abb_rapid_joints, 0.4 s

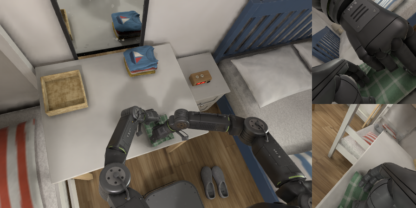R joints 66 17 -87 79 86 -54 -34, 486 54 820, -2 -9 -100, -1 100 -9, 25, tips 13 20 105, 20 58 105, 5 58 106, -9 34 55, -18 32 50. L joints 76 23 -104 57 -46 50 102, 576 59 819, -2 -8 -100, -1 100 -8, 26, tips 13 -20 104, 20 -58 105, 6 -59 106, -8 -34 55, -18 -33 50. Torso joints 723. Base. Camera 339 274 1748, 32 -27 -91, -35 -93 15
T_ROB_R: MoveAbsJ [65.6,16.7,-87.0,78.8,85.9,-54.1,-33.9], vmax, fine, tool0;
T_ROB_R: g_MoveTo 25.2;
T_ROB_R: Set_thumb [12.9,20.5,104.8];
T_ROB_R: Set_index [20.2,58.1,105.3];
T_ROB_R: Set_middle [5.2,58.3,105.5];
T_ROB_R: Set_ring [-8.6,33.8,55.1];
T_ROB_R: Set_little [-18.0,32.5,49.9];
T_ROB_L: MoveAbsJ [75.9,22.7,-103.9,56.9,-45.7,49.6,101.9], vmax, fine, tool0;
T_ROB_L: g_MoveTo 25.7;
T_ROB_L: Set_thumb [12.8,-20.2,104.5];
T_ROB_L: Set_index [20.2,-58.4,105.3];
T_ROB_L: Set_middle [5.7,-58.5,105.6];
T_ROB_L: Set_ring [-8.4,-33.8,55.4];
T_ROB_L: Set_little [-17.8,-33.1,49.8];
Set_torso [722.8];
Set_base [0.0,0.0,0.0];

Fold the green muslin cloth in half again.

T_ROB_R: MoveAbsJ [65.2,16.6,-87.1,78.5,85.8,-53.9,-34.2], vmax, fine, tool0;
T_ROB_R: g_MoveTo 25.4;
T_ROB_R: Set_index [19.6,58.8,105.5];
T_ROB_R: Set_ring [-8.7,33.9,54.8];
T_ROB_R: Set_little [-17.3,32.7,49.1];
T_ROB_L: MoveAbsJ [75.5,22.4,-103.9,56.6,-45.7,49.4,101.6], vmax, fine, tool0;
T_ROB_L: g_MoveTo 25.9;
T_ROB_L: Set_thumb [12.8,-19.8,104.4];
T_ROB_L: Set_index [20.2,-58.6,105.4];
T_ROB_L: Set_middle [5.8,-59.4,105.7];
T_ROB_L: Set_ring [-8.4,-33.8,55.5];
T_ROB_L: Set_little [-17.2,-33.3,49.2];
Set_base [0.1,0.2,0.0];
